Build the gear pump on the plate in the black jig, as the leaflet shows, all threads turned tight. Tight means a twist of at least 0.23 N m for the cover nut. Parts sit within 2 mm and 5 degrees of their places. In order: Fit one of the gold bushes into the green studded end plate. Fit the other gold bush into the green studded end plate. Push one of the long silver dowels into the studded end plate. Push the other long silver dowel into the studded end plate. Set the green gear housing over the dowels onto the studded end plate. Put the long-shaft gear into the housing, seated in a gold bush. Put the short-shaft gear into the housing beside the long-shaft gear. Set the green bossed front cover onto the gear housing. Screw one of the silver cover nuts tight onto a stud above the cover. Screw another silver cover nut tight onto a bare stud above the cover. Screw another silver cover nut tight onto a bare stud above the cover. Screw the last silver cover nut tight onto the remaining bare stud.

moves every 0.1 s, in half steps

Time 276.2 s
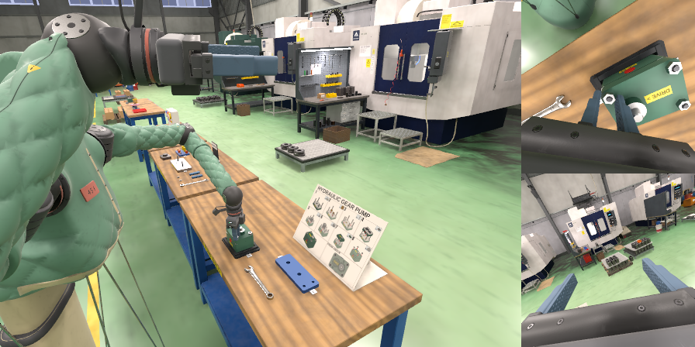C522 R500500355598507518517511402110e402577259 L461696536500600500514500599025e390594630

L497498504498384500500e495520497
L497500504500382500500
L500498502500382500500
L498500500500382500500e497524495
L498498500500382500500
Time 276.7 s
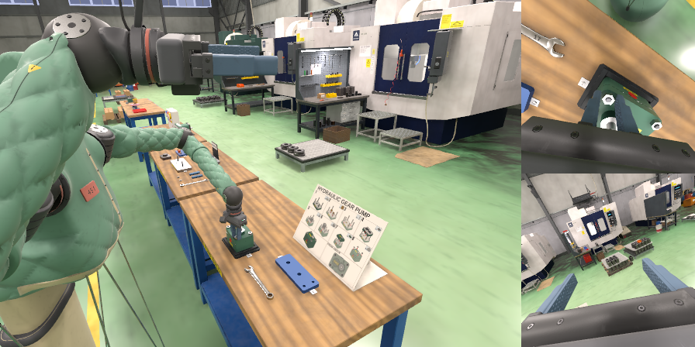C522 R500500355598507518517511402110e403577259 L461696536500600500420500560025e387599630

L498498500500382498500
L498498502500384498500e496516497
L498498502500382500500
L498498502500382500500
L496500501500382500500
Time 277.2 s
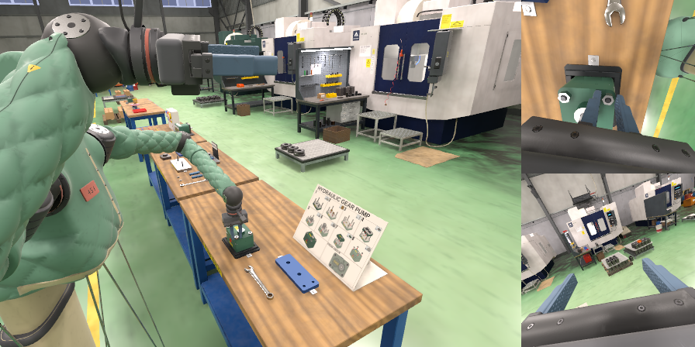C522 R500500355598507518517511402110e402576259 L461696536500600500408500461025e384604630

L498498502500382500500
L498498502500380500500e497520495
L498498502500380498500
L500498502500382498500
L498498502500382500500e495522495
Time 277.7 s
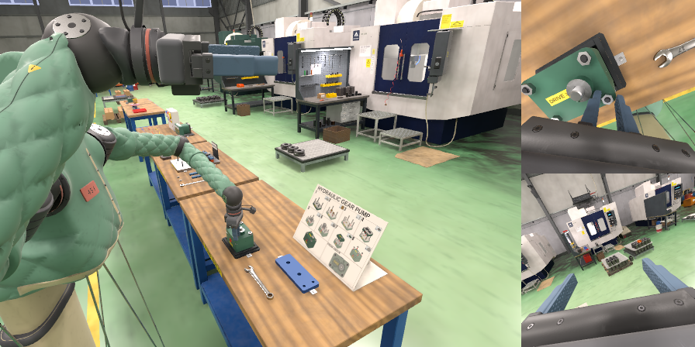C522 R500500355598507518517511402110e403577259 L461696536500600500489500401025e381609629

L498498502500380500500
L498498502500382500500
L498500502500382500500e495524493
L498498502500380500500
L498498502500380498500
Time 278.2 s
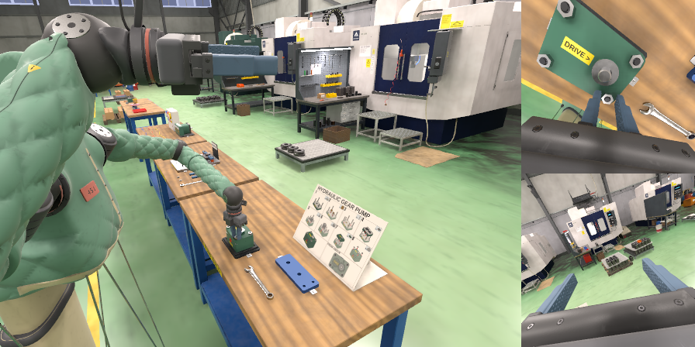C522 R500500355598507518517511402110e403577259 L461696536500600500582500443025e378614628

L498498502500386498500e493524493
L498498502500426500500
L498498502500468500500
hold
hold
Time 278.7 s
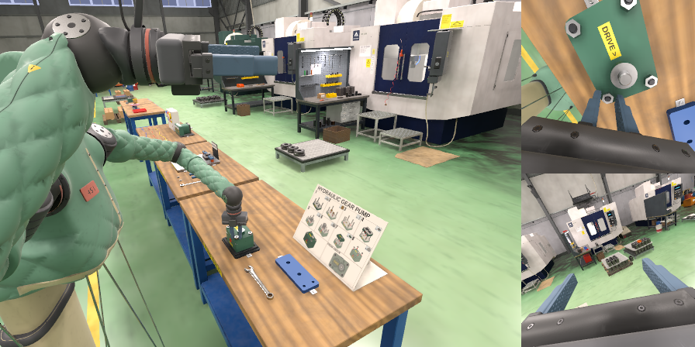C522 R500500355598507518517511402110e403577259 L461696536500600500599500484025e376617628

L498498502500502500475
hold
hold
hold
L500498502500504500500
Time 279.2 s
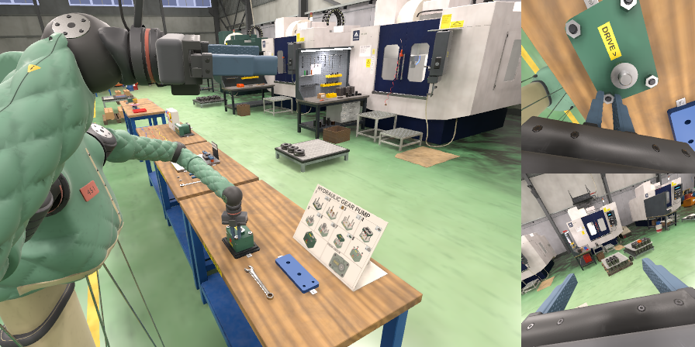C522 R500500355598507518517511402110e403577260 L461696536500600500599500483016e376617628

L500498502500528500500
L500498502500558500500
L500498502498588500500
L500498502498606500500e518480502
L500498502500614498500
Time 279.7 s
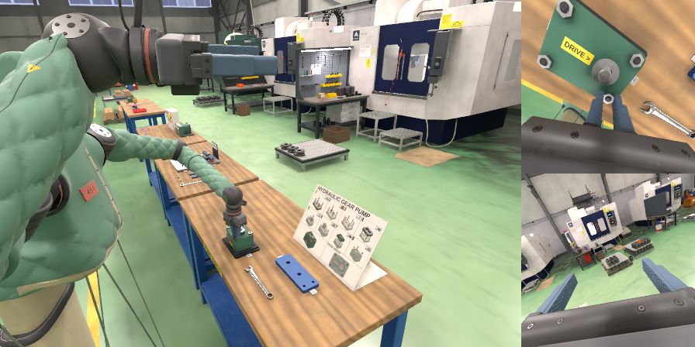C522 R500500355598507518517511402110e403577260 L460696537499600500567500425016e378614628

L500498502500618498500
L500498502500618498500e518480500
L500498500500620498500
L500498500500620500500
L500498500500620500500
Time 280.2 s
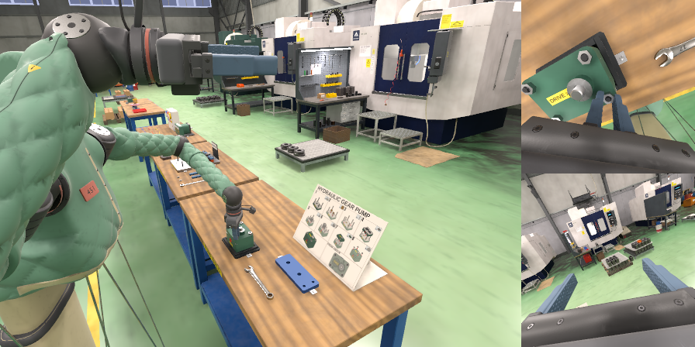C522 R500500355598507518517511402110e403577260 L460697537500600500468500405016e381609629

L500498500498618500500e518480500
L500498500498618500500
L500498498498620500500
L500498498498618500500e519484498
L500498498498618500500
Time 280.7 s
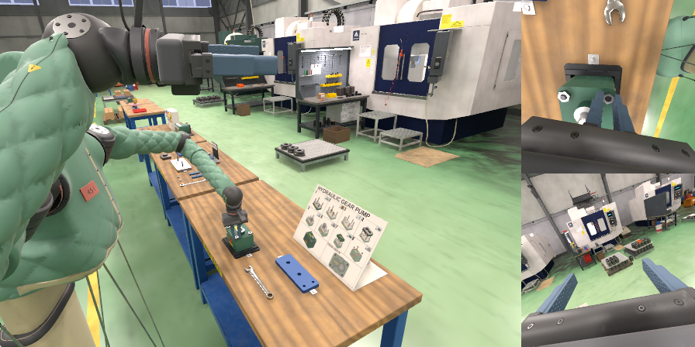C522 R500500355598507518517511402110e403577260 L461697537500600500402500481016e384604630

L498498498498618500500
L498498498498616500500e519480498
L498498498500616500500
L498498498500600500500
L498498498498574500500
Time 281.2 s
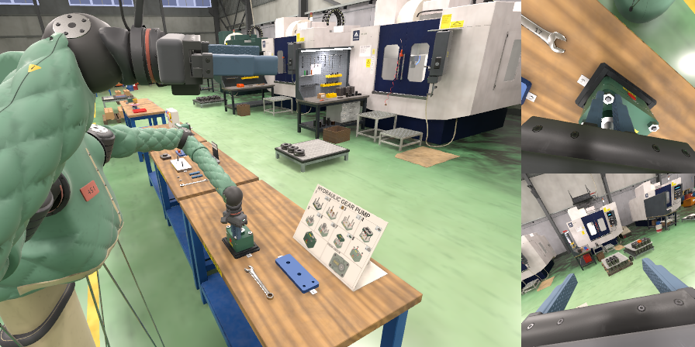C522 R500500355598507518517511402110e402576259 L461697537500600500427500569016e387599630

L496498499498564500500
L496498499500560500500
L496498499500560500500e517488495
L496498499500556500500
L496498499500538500500
